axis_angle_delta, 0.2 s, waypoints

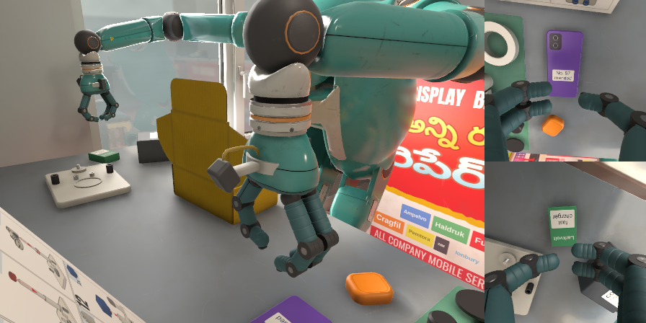R 503 -522 130, -2 -1 -100, -96 -28 3, 13, tips 0 -15 129, 12 15 131, -12 15 131. L 626 330 123, 0 0 -100, -8 -100 0, 28, tips 0 23 129, 12 -22 131, -12 -22 131. Base. Camera 868 538 344, -64 -70 -32, -74 68 0

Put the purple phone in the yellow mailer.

right position: -0.1 0.0 0.1; rotation: 0.00 -0.28 0.96 0.7; gripper: 1.3; thumb: 0.0 0.0 0.0; index: 0.0 0.0 0.0; middle: 0.0 0.0 -0.2
left position: -0.1 -0.1 0.1; rotation: -0.60 -0.80 0.04 0.3; gripper: 4.2; thumb: 0.0 1.1 1.0; index: 0.0 -1.1 0.8; middle: 0.0 -1.1 0.9
base: 0.0 0.0 0.0
